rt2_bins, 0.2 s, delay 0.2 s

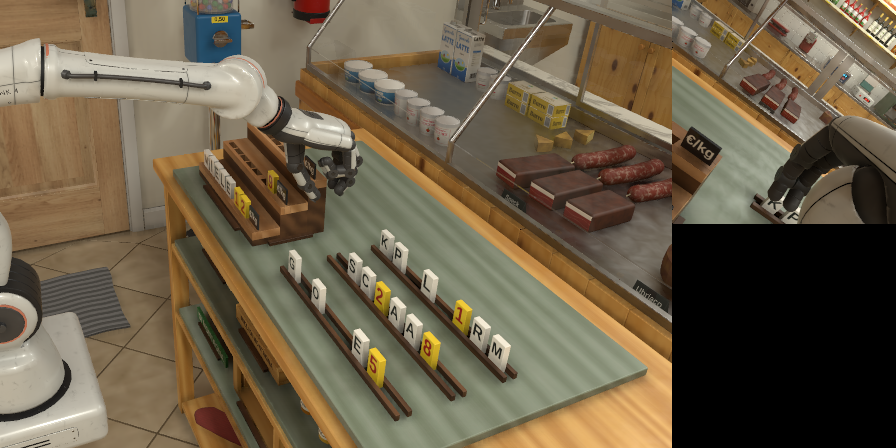R 629 -5 179, 21 1 -98, 98 4 21, 24, tips 21 44 176, 33 89 178, 9 89 178, -14 57 94, -30 56 84. Base. Camera 86 -1033 784, 42 75 -51, 89 -45 6

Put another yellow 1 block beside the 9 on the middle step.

0 144 93 119 128 128 128 210 128 128 128 128 128 128 128 128 128 128 128 128 128 128 128 128 128 128
